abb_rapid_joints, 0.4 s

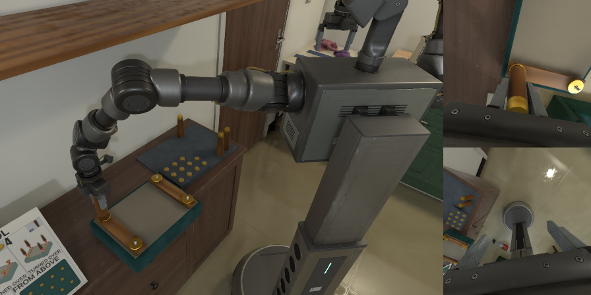R joints 159 8 -123 113 -40 55 -160, 381 -69 581, 0 0 -100, 0 -100 0, 110. L joints 45 111 -113 78 -26 25 26, 29 800 175, 0 0 -100, -69 -73 0, 32. Torso joints 877. Base. Camera -652 525 970, 76 -14 -64, -14 -99 6
T_ROB_R: MoveAbsJ [159.3,8.2,-122.8,113.3,-40.1,55.0,-159.8], vmax, fine, tool0;
T_ROB_R: g_MoveTo 110.0;
T_ROB_L: MoveAbsJ [44.9,110.7,-112.9,78.2,-25.6,25.3,26.4], vmax, fine, tool0;
T_ROB_L: g_MoveTo 32.0;
Set_torso [876.9];
Set_base [0.0,0.0,0.0];

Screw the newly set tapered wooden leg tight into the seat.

T_ROB_R: MoveAbsJ [159.5,8.4,-122.8,113.3,-40.1,55.2,-159.8], vmax, fine, tool0;
T_ROB_L: MoveAbsJ [32.6,109.7,-109.8,79.5,-15.5,26.7,-18.2], vmax, fine, tool0;
T_ROB_L: g_MoveTo 0.0;
Set_torso [876.0];
Set_base [0.1,0.0,0.0];
